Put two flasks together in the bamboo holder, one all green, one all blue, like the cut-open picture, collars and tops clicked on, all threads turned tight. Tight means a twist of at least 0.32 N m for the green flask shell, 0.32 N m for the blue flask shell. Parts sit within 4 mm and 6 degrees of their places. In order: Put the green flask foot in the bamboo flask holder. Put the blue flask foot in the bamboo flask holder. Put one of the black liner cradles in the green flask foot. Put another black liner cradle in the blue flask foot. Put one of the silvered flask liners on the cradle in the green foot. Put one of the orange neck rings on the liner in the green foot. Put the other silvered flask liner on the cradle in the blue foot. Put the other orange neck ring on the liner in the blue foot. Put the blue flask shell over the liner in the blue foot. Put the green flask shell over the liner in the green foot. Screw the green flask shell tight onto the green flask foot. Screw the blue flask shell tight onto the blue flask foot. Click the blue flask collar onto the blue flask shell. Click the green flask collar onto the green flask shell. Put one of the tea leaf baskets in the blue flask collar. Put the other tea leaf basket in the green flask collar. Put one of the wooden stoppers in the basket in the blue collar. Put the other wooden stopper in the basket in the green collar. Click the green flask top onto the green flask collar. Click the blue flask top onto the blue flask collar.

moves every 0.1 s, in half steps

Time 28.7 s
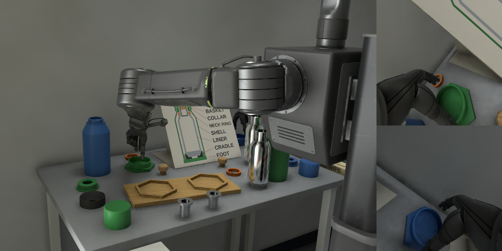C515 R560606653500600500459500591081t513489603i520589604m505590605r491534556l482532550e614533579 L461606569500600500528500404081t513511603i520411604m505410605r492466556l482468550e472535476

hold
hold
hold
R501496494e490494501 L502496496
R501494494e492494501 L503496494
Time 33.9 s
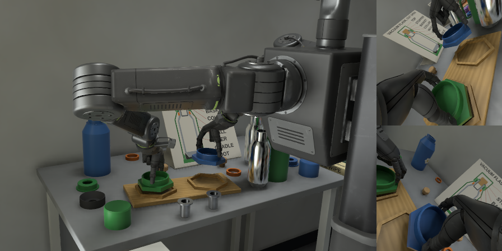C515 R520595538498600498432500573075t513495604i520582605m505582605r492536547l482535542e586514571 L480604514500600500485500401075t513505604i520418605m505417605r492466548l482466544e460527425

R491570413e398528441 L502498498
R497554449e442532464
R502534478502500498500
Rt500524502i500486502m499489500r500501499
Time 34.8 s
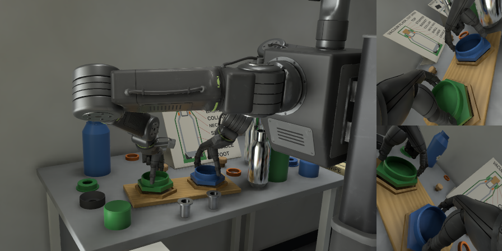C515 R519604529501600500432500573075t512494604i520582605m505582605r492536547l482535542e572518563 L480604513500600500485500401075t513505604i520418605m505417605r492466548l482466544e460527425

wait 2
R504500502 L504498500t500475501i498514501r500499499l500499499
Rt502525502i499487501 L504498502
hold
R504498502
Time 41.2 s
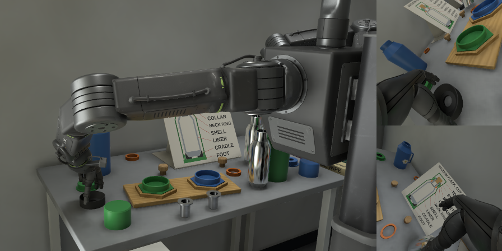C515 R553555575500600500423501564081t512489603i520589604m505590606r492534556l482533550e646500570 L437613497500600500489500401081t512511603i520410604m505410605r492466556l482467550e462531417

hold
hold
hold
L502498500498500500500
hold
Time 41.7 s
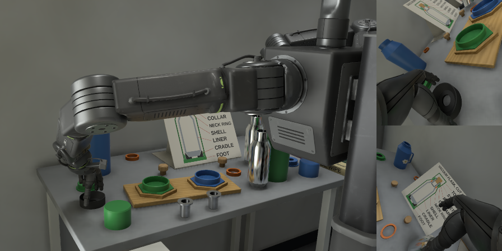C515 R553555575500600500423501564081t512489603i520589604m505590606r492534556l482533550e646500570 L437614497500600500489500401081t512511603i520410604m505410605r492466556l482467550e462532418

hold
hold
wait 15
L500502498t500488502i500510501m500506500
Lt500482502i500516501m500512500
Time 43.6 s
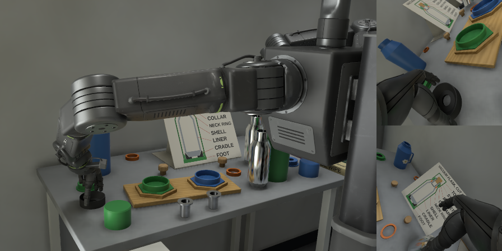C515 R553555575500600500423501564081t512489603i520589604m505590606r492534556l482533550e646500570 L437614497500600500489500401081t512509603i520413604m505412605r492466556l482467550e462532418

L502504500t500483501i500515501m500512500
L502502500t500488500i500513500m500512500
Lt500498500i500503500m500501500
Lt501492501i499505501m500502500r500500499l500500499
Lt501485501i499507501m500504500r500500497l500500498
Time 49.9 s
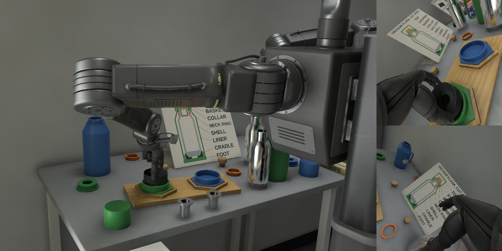C515 R553555575500600500423501564081t512489603i520589604m505590606r492534556l482533550e646500570 L480601514500600500489500401064t512499605i520422605m505421605r492465547l482465543e460525426

L502530496
L502522498
hold
hold
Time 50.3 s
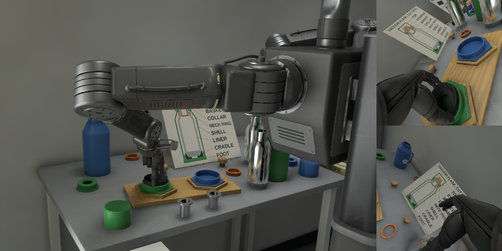C515 R553555575500600500423501564081t512489603i520589604m505590606r492534556l482533550e646500570 L480606513500600500489500401064t512499605i520422605m505421605r492465547l482465543e460527427

hold
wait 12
Lt500483500m501507500r500499500
hold
hold
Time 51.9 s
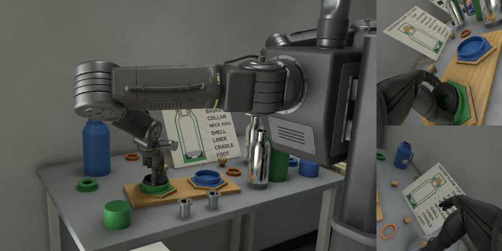C515 R553555575500600500423501564081t512489603i520589604m505590606r492534556l482533550e646500570 L480606513500600500489500401064t512499605i520422605m505421605r492464547l482465543e460527427

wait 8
Lt502482500m500507500
Lt502484500i499509501
R511502513 L500498498500498500500t501493500i500504500m500503500
R522504535500502500500 L500498498500496500500t499500500i500499500m500499500
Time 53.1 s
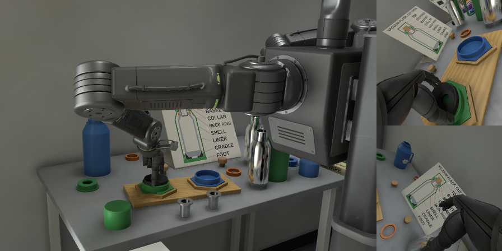C515 R553555575500600500423501564081t512489603i520589604m505590606r492534556l482533550e646500570 L480606513500600500489500401064t512499605i520422605m505421605r492464547l482465543e460527427

R543514567500504500500e543546495 Lt499501500
R562526595 L502498500t499501500i500498500m500498500
R572550612500506500500 L506482501t500502500i500498500m500498500
R576576615502506500500 L512460503502504500500t500504500i500496500m500496500
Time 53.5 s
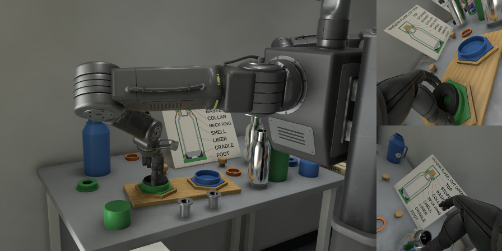C515 R561559589500600499424501565081t512489603i520589604m505590606r492534556l482533550e654508568 L480605513500600500491500400069t511501604i521420605m505419605r492464547l482465543e460527426

R569604606502506500500 L537434510502516500500t501509499i499494500m500492500r500500503l500500502
R563626591e523562496 L568414519500532500500r500501503l500501502
R556640580502504500500e508560503 L598402529500546500500i500495499r500502506l500502505
R550646574502504500500e495550508 L615396534500554500500r500501503l500501503
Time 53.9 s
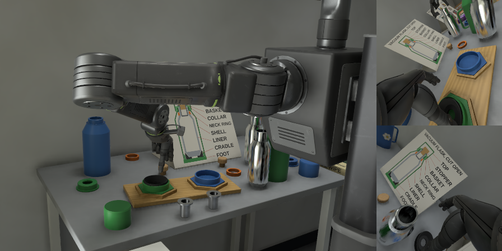C515 R570574603500600499426501567081t512489603i520589604m505590606r492534556l482533550e659518567 L486595515500600500481500402081t512509603i520414605m505412606r492465550l482466545e460522428

R547648567e487546513 L625392536500558500500r500500503
R544644561502504500500e476542516 L629392536498560500500r500500502l500500501
R533624546 L633396536498564498500l500500501
R521598526 L639406537498566498500r500500502l500500501
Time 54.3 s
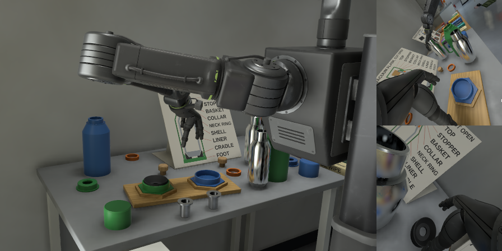C515 R578600615500600499427501569081t512489603i520589604m505590606r492534556l482533550e656524569 L508577522499600500448499415081t512510603i520411604m505411605r492466554l482467548e461512440

R509564511 L647422540500570498500r500500502l501500502e527464624
L654438543500572498500e537476639
L660456545500574498500l500500501e550488650
R500504498 L664470546500576498500l500500501e562508655
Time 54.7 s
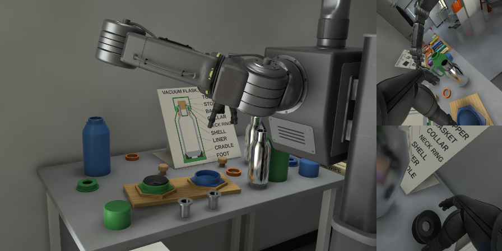C515 R579608617500600500428500569081t512489603i520589604m505590606r492534556l482533550e654527571 L531566529499600499420499440081t512510603i520411604m505411605r492466556l482467550e466506461

L662478546500576496500e576522655
L656486543500574496500
L625502532502558496500
L582524519502538496500
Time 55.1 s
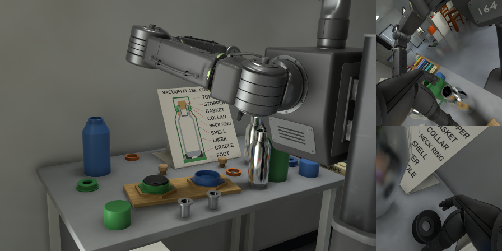C515 R579608617500600500428500569081t512489603i520589604m505590606r492534556l482533550e654527571 L556563536499600499403499476081t512510603i520411604m505411605r492466556l482467550e478510484

L541530508
R498496496
hold
hold
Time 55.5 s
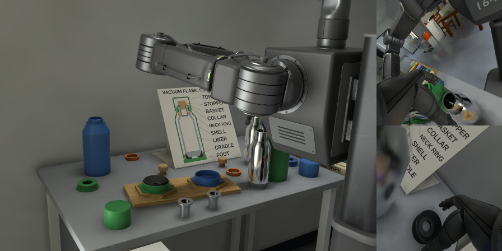C515 R579608617500600500428500569081t512489603i520589604m505590606r492534556l482533550e654527571 L561567538500600500401500484081t512510603i520411604m505411605r492466556l482467550e481514489

hold
hold
hold
hold
R496496496 L498498496
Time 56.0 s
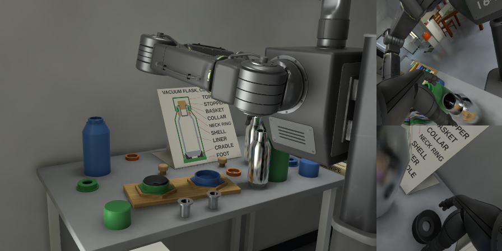C515 R579608617500600500428500569081t512489603i520589604m505590606r492534556l482533550e654527571 L561567538500600500401500484081t512510603i520411604m505411605r492466556l482467550e481514489

hold
L498500496
L498500496
hold
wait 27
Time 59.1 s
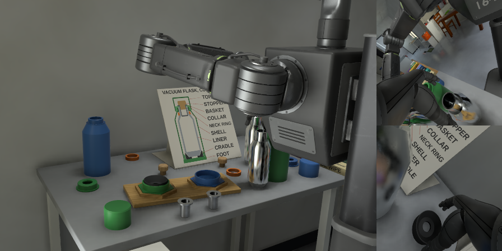C515 R579608617500600500428500569081t512489603i520589604m505590606r492534556l482533550e654527571 L561567538500600500401500484081t512510603i520411604m505411605r492466556l482467550e481514489

R498508496 L500514496
R498520496 L500530496
R500530496 L500546496e503518506
R500532498 L500550498
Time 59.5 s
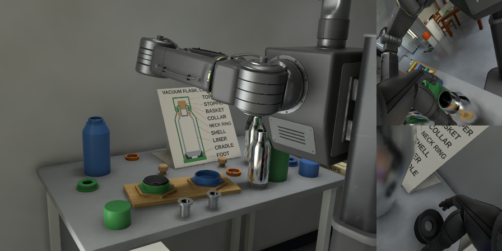C515 R579611617500600500428500569081t512489603i520589604m505590606r492534556l482533550e653528571 L561572538500600500401500484081t512510603i520411604m505411605r492466556l482467550e481516489

R500522498 L500538498
hold
hold
R498500496
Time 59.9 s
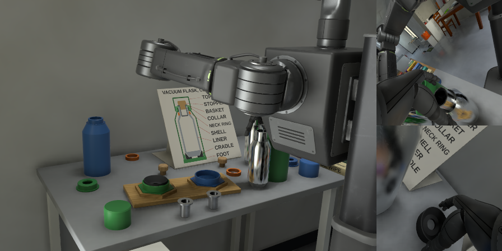C515 R579613617500600500428500569081t512489603i520589604m505590606r492534556l482533550e652529571 L561576538500600500401500484081t512510603i520411604m505411605r492466556l482467550e482518490

hold
hold
R500498498
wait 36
R500500498t500510502i500493501m500495500 L498502496t500492501i500508501m500504500
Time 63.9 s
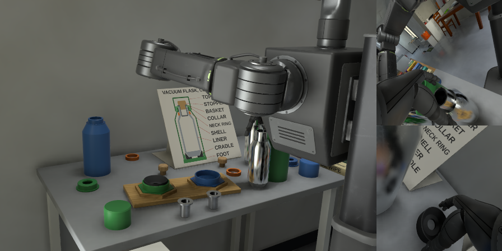C515 R579614617500600500428500569081t512489603i520589604m505590606r492534556l482533550e652529571 L561576538500600500401500484081t512510603i520411604m505411605r492466556l482467550e482518490

R500502498t500516502i500487501m500490500 L498504496t500486501i500513501m500509500
Rt500516501i500486501m500489500 Lt500485501i500514501m500511500
R500502498t500512500i500488500m500489500 L500502498t500488500i500512500m500511500
Rt500497500i499500500m500488500 Lt500488500i500512500m500512500
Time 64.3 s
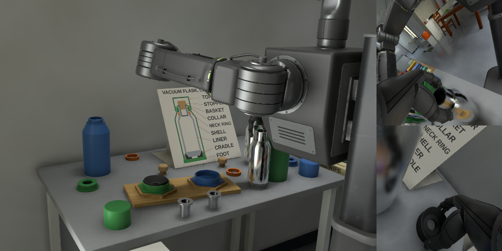C515 R579614617500600500428500569065t512501604i521578605m505578606r492534556l482533550e651529572 L561577538500600500401500484054t513493605i520429605m505424605r492466556l482467550e481518490

Rt501508501i499497501m500499500 Lt500486500i500511500m500512500
Rt501521500i499493501m500497500r500500498l500500498 L500500496t500487500i500512500m500512500
R498496496t502534497i499487500m500493499 Lt500489500i500512500m500512500
R498478496i499484500m500488499r500500497l501500498 Lt500502500i500501500m500513500
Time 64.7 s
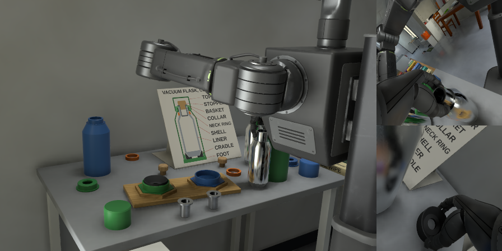C515 R579614617500600500428500569063t512503605i520579605m505579606r492534554l482533548e651529572 L561577537500600500401500484032t512484605i521439606m505438606r492466556l482467550e482518490

R498454498i499483500l501501498 Lt501495499i499503499m500501499r500500499
R500422498m500486498r500500498 Lt502482496i498507498m500503498r500500498l500500498
R500402498r500500498l500500498 L498496496t502476494i499509498m500503497r500500497
R498406496m500487499r500500498l500500498 L498476496t502479495m500506498l501500498
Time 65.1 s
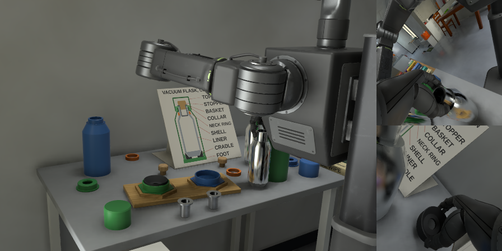C515 R579602617500600500428500569063t512503605i520579605m505578605r492534551l482534546e655526570 L561577537500600500401500484031t512482605i521438606m505438605r492466553l482467549e481518490

R498424496 L491452493500498502500t502480494i499513497m500509497r500500498l501500498
R498452496r500500498l500500498 L464428476500486502500i498513497r500500498
L432414457500472500500r500500498l500500498e446440420
L400414437500460500500t503478494i497514497m499510497r500500498l500500498e426438379
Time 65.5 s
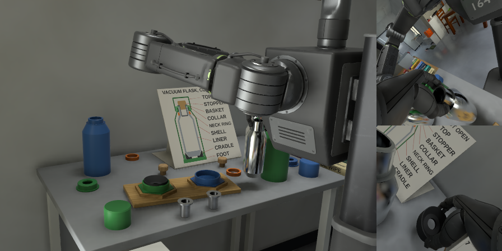C515 R579595617500600500428500569063t512503605i520579605m505579605r492533549l482534544e658524568 L556568535500600500402500478031t512482604i521439606m506438605r492466552l483467547e478512484

Rr499501498l500501499 L381420425500452500500t503475492i498515496m499512496r500500498e425442353
L370436418500446500500t504473491i498517496m499513496r499500498l500500498e429458334
L364450415500444500500m500512496r499500498e441474321
L364468415498444500500r500499498l500499498e453494318
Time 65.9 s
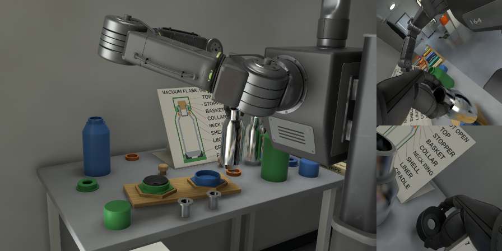C515 R578595617500600500428500569063t512503605i520579605m505579605r491534548l482535543e658524568 L534556522500600501414500449030t513482604i521439606m505439605r492466549l482467544e466505459

L372482418498448500500e470510328
Rr500501499 L395492432498456500500
L423496449498468500500
L455498469498480502500r499499499l500499500
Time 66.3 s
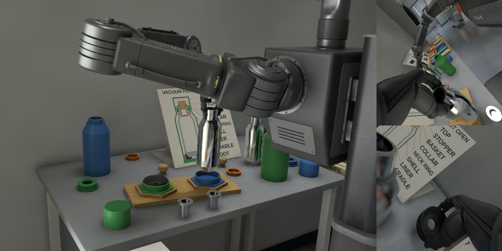C515 R578595617500600500428500569063t512503605i520579605m505579605r491535547l482535543e658524568 L517555512501600500428501430030t513482604i521439606m505439605r492465548l482466543e462507434

hold
hold
hold
L498498496500500500500
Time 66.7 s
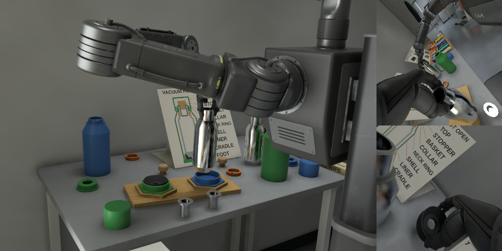C515 R578595617500600500428500569063t512503605i520579605m505579605r491535547l482535543e658524568 L516555511500600500430500428030t513482604i521439606m505439605r491464547l482465543e462507431

hold
hold
hold
R502494498e496492500 L500494498
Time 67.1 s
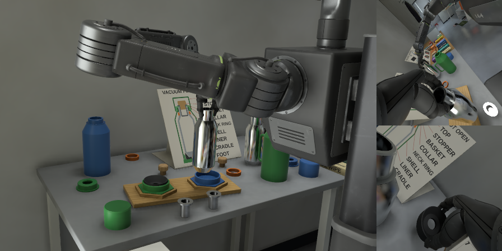C515 R578595617500600500428500569063t512503605i520579605m505579605r491535547l482535543e658524568 L515555511500600500430500428030t513482604i521439606m505439605r491464547l482465543e462507431

R502480498e496476502 L502482498e500480502
R500462498e496460502 L502462498e500464502
R500444496e498448502 L502444498e500450502
R500432496e500442500 L500432498e500442500
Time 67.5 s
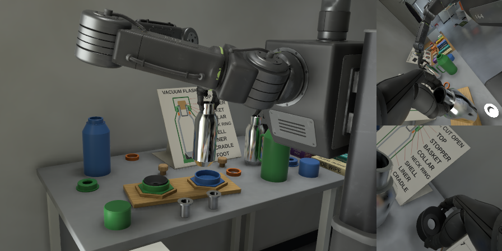C515 R578590617500600500428500569063t512503605i520579605m505579605r491535547l482535543e658519568 L515550511500600500430500428030t513482604i521439606m505439605r491464547l482465543e462503431

R500432498e500442500 L500432498e500440500
R500438498e498444502 L500438498e500442500
R500450498e496446504 L500450498e500448502
R500466498e494456503 L500466498e498458502
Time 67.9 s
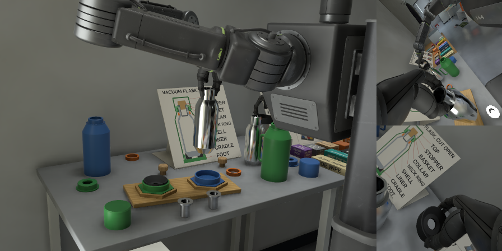C515 R578580617500600500428500569063t512503605i520579605m505579605r491535547l482535543e658510568 L515539511500600500430500428030t513482604i521439606m505439605r491464547l482465543e462494431

hold
hold
hold
hold
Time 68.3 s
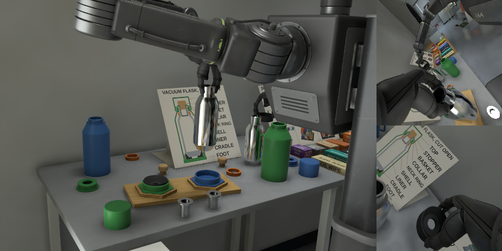C515 R578578617500600500428500569063t512503605i520579605m505579605r491535547l482535543e658507568 L515538511500600500430500428030t513482604i521439606m505439605r491464547l482465543e462491431

hold
B501500495
B504500482
B508499465
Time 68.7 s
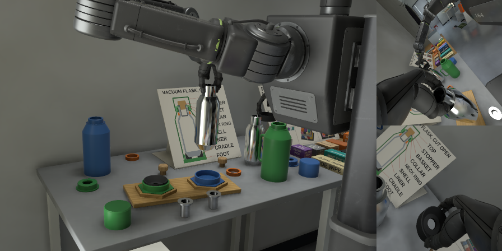C515 R583578617500600500430500571063t512503605i520579605m505579605r491535547l482535543e660507567 L517538514500600500428500431030t513482604i521439606m505439605r491464547l482465543e461491434

B511498451
B514498440
B515498432
B516498429
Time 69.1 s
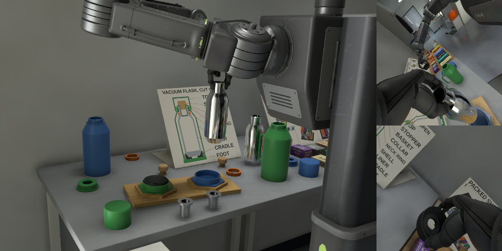C515 R610579622500600500444500583063t512503605i520579605m505579605r491535547l482535543e674507559 L525538532500600500416500445030t513482604i521439606m505439605r491464547l482465543e456491461

B516498430
B514498436
B512498445
B509499459
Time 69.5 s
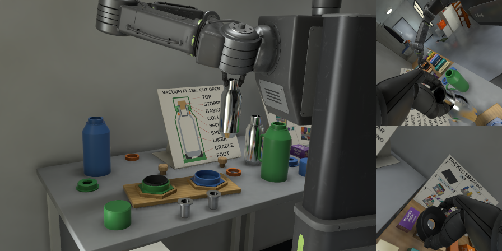C515 R636578620500600500460500591063t512503605i520579605m505579605r491535547l482535543e690507546 L537538546500600500408500461030t513482604i521439606m505439605r491464547l482465543e457491490

B506499475
B502500490
hold
Lt503472491i497517495m500511497
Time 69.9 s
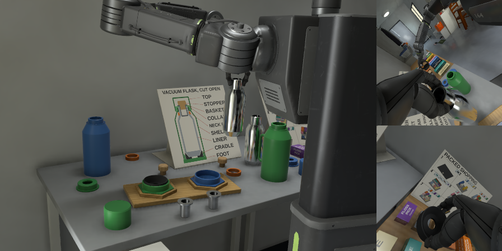C515 R641578619500600500462500593063t512503605i520579605m505579605r491535547l482535543e693507542 L539538549500600500407500464030t513482604i521439606m505439605r491464547l482465543e457491498

hold
hold
R479490488500498500500t501528496i498482500m501487499r500501500 L483504488500498500500
R453480473500496500500 L461512474500496500500
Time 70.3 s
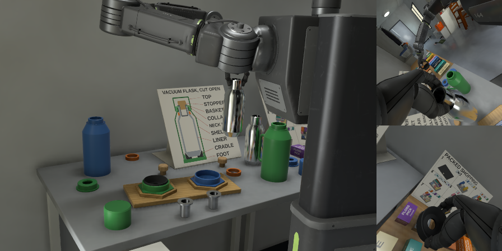C515 R640578619500600500462500593063t512503605i520579605m505579605r491535547l482535543e693507543 L539538548500600500407500463030t512482605i521439606m505439605r491464547l482465543e457491497

R415464453500492500500 L425522454500494500500
R382452437500490500500 L398530437500492500500
R361444427500488500500 L377536426500490500500
R352440422500486500500e463476546 L368540421500490500500
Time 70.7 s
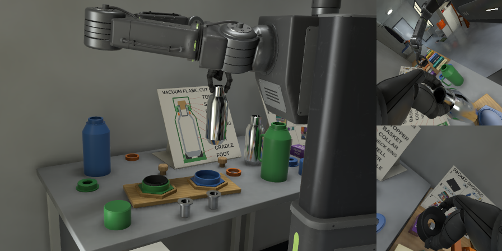C515 R621571609500600500457500590063t512503604i520579605m505579605r492536547l482535543e691506545 L522544539500600500409501459030t512482605i521439606m505439605r491464547l482465543e452499479

R352440420500486500500e445470559 L366544419500490500500
R350440420500486500500e432464567 L366544417500488502500
R350440420500486500500t503529497i498483500e420464572 L366544415498488502500
R350442418500486500500e406462572 L366542415498488502500e552560355
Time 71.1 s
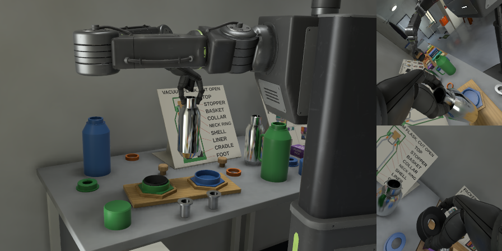C515 R600563599501600500451500587063t512503604i520579605m505579605r492536547l482535543e681501555 L503550528501600501411501454030t512482605i521439606m505439605r491464547l482465543e454510451

R350450414500486502500e392464573 L370542418498490502500e553544379
R351466408500486502500e380468572 L379540425500490502500e549518401
R358492402500486502500e370482567 L408542442e535492433
R364520395500484500500e357502561 L438540461
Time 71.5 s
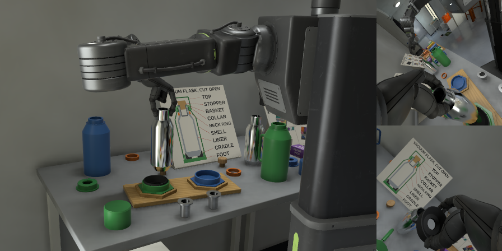C515 R573557583500600500444500583063t512503604i520579605m505578605r492536547l482535543e663496567 L483558515501600501414501448030t512482605i521439606m505439605r491464547l482465543e462515433

R375550390500486500500e355526555 L468530478498498502500
R383570387500486502500e345542542 L487518491
R390582386498486502500e340532529 L498508496
R394588384500486502500e324518511
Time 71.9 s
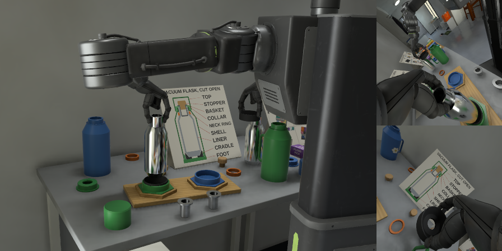C515 R553568565501600500438501578063t512503604i520579605m505578605r492536547l482535543e638500575 L480561514500600500415500448030t512482605i521439606m505439605r491464547l482465543e463514431

R396588384500486502500e325524497
R396590384500488502500e329550482 L502498498
R396590386500488502500e348584470
R396590386500488502500e374628458
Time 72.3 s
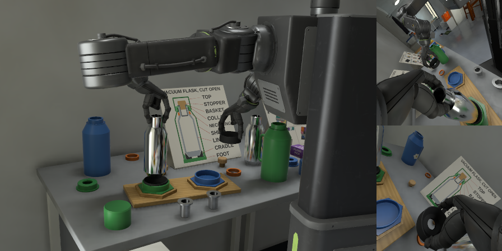C515 R536582547501600500433501574063t512503604i520579605m505578605r492536547l482535543e611507573 L479562514500600500415500448030t512482605i521439606m505439605r491464547l482465543e463514431

R397588388500486502500e402666443
R405584395500488502500e427680430
R428574418500490502500e455654433
R454564445e478618443
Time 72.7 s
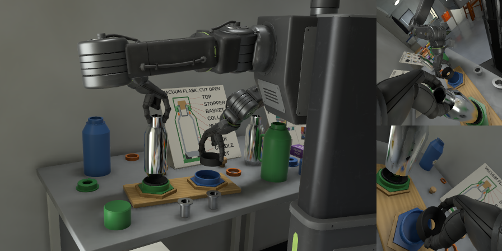C515 R521595532501600500428501569063t512503604i520579605m505578605r492536547l482535543e596532564 L479562514500600500415500448030t512482605i521439606m505439605r491464547l482465543e463514431

R479546472e496576463
R493528489e504546478
hold
R504506502
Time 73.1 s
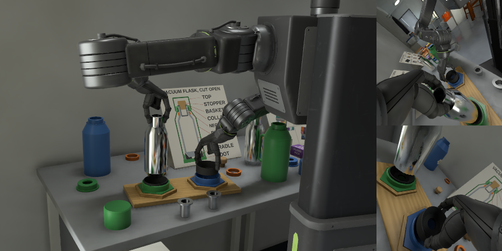C515 R519600529500600500428500569063t512503604i520579605m505578605r492536547l482535543e596542559 L480561514500600500415500448030t512482605i521439606m505439605r491464547l482465543e463514431

hold
R502502500
hold
hold
hold
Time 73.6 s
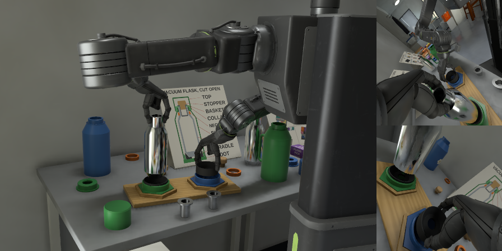C515 R519601530500600500428500569063t512503604i520579605m505578605r492536547l482535543e596542559 L480562514500600500415500448030t512482605i521439606m505439605r491464547l482465543e463514431

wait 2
R504498498 L504498498
R506498499 L506498499
L508498499
L506496499
hold
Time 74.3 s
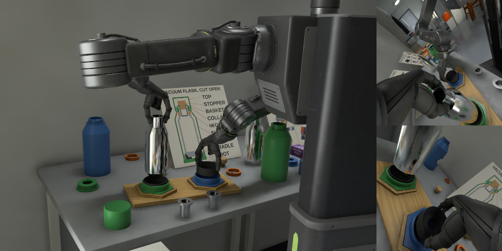C515 R519601530500600500428500569063t512503604i520579605m505578605r492536547l482535543e597542559 L480562514500600500415500448030t512482605i521439606m505439605r491464547l482465543e463514431

hold
hold
R502510498 L500506498500500498500
R504520498e505524488 L498514496
